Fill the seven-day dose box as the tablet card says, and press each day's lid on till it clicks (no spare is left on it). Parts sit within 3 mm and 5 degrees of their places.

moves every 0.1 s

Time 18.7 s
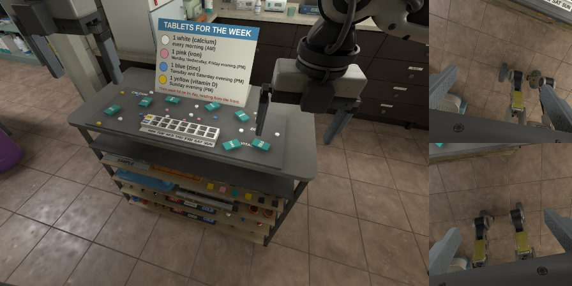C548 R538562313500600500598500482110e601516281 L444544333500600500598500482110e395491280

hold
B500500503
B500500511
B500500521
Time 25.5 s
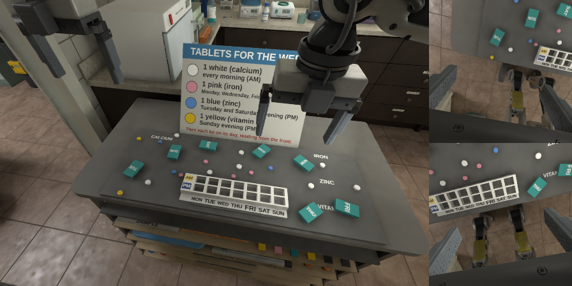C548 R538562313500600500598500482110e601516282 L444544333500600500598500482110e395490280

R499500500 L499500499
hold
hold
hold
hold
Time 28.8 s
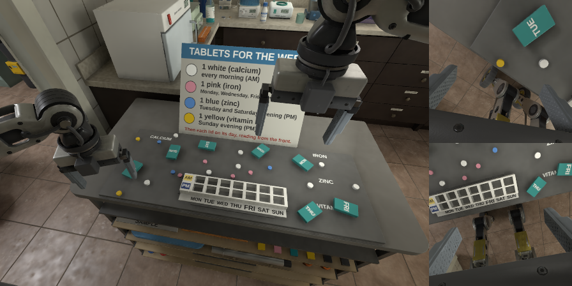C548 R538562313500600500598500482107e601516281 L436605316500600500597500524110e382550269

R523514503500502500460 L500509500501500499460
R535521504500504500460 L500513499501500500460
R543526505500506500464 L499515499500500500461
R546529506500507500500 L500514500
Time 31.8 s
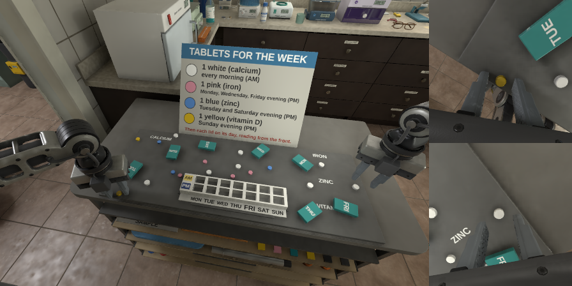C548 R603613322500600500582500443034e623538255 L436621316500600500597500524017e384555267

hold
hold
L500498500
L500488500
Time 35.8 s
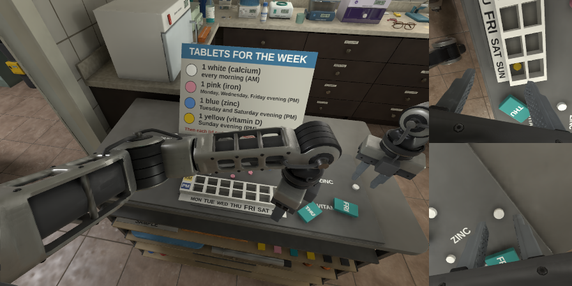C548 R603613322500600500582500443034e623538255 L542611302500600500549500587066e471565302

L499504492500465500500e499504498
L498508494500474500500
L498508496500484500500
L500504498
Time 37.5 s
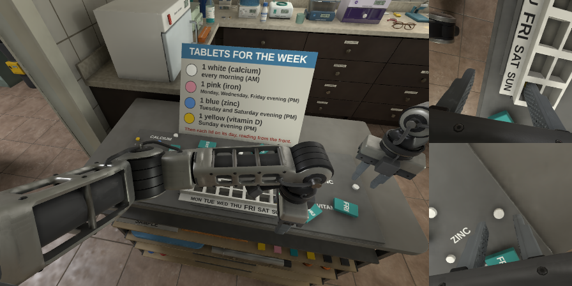C548 R603613322500600500582500443034e623538255 L542619300500600501517499599066e470570299

hold
hold
L501497500
L501492500
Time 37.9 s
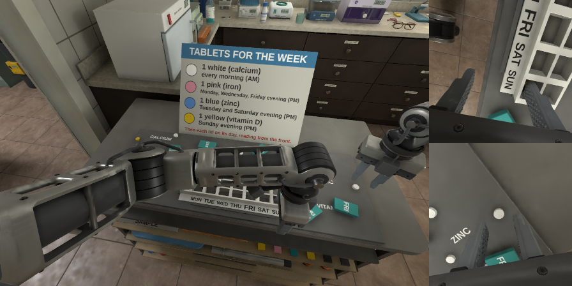C548 R603613322500600500582500443034e623538255 L543619300500600500517500599066e471569299

L500484500
L499478500
L500482500
L500492500
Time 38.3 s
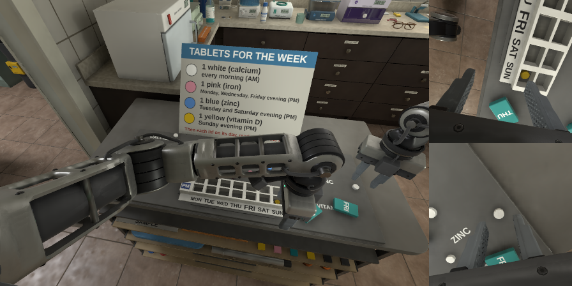C548 R603613322500600500582500443034e623538255 L543611300500600500517500599066e471567301

hold
hold
L500500501500500500465
L497496507500502500500
L494493516500507500500
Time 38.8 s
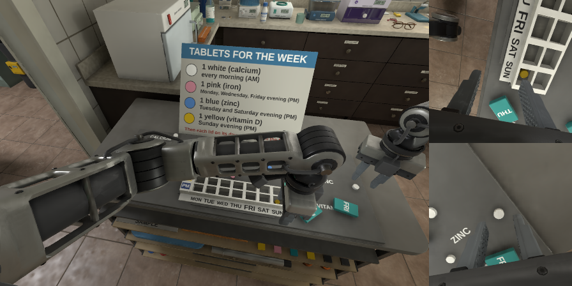C548 R603613322500600500582500443034e623538255 L542610301500600500518500598036e471566302

L490494526500518500500
L487497532499529500500
L487499533500534500500e487489510
L487500531500535500500
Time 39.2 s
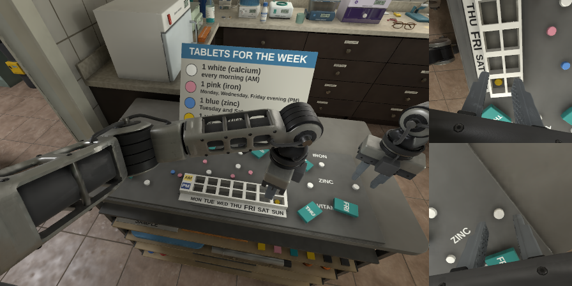C548 R603613322500600500582500443034e623538255 L537608314500600500554500584031e466561306

L488501530500535500500
L488501531500535500500
L487503532500535500500
L487506531500533500500
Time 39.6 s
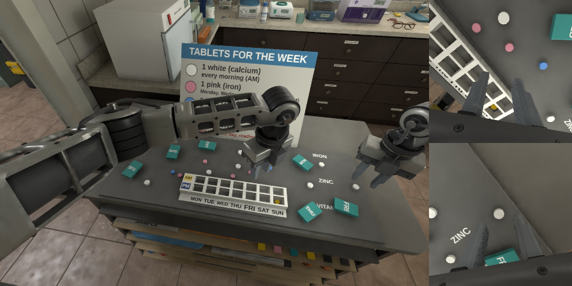C548 R603613322500600500582500443034e623538255 L532609327500600500589500546031e462555310

L491511522500523500500
L495515512500512500500
L499510504500505500500
L500503501501502500500
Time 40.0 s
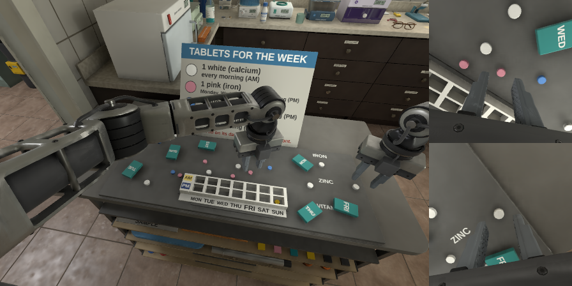C548 R603613322500600500582500443034e623538255 L529614334500600499597500524031e461555310

hold
hold
L500510500
L500518500
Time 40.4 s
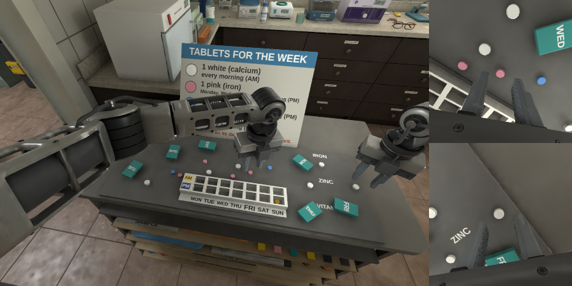C548 R603613322500600500582500443034e623538255 L529616334500600500597500523031e461555310

L500517500
L500510500
L500505500
hold
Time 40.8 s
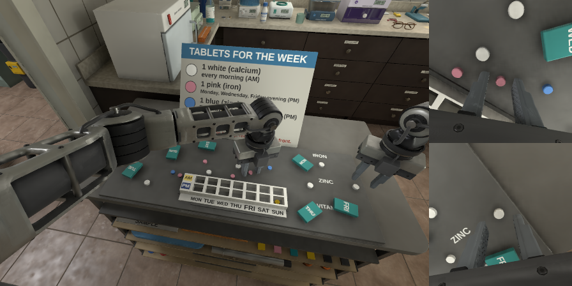C548 R603613322500600500582500443034e623538255 L529621334500600500597500523031e462557309

hold
hold
L500500500500500500478
hold
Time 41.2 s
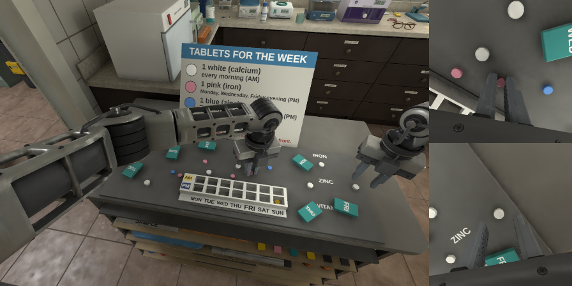C548 R603613322500600500582500443034e623538255 L529621334500600500597500523012e462557309

hold
hold
L500494500500500500497
L499485499500500500504
L496479497
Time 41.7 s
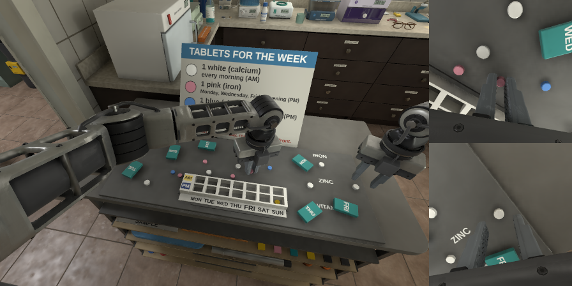C548 R603613322500600500582500443034e623538255 L529618334500600500597500523012e461556309

L490477492
L482480484e476500503
L474487477
L469495472
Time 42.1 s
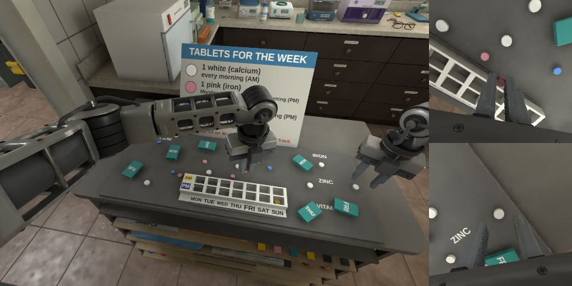C548 R603613322500600500582500443034e623538255 L521610327500600501597500523012e451556311

L466501470499500500500
L470506473
L479511481
L489510490
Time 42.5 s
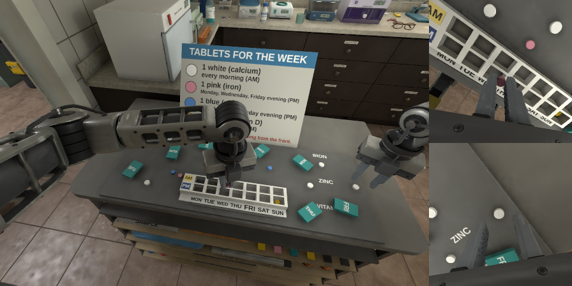C548 R603613322500600500582500443034e623538255 L509611317500600500597499523012e437559309

L496506496
hold
hold
hold
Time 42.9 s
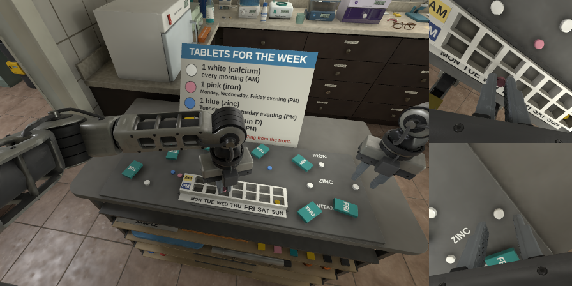C548 R603613322500600500582500443034e623538255 L508613315500600500597500523012e436559308

R499511501 L500504500
R499521502 L500508500
R500521501 L501508500
R500513500 L501505500
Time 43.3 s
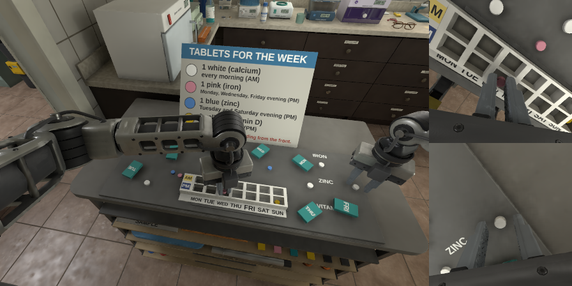C548 R603620322500600500582500443034e622540257 L508616315500600500597500523012e437560308

R500506500 L500503500
hold
R500500500
hold
R500500500500500500477 L500499500500499500522
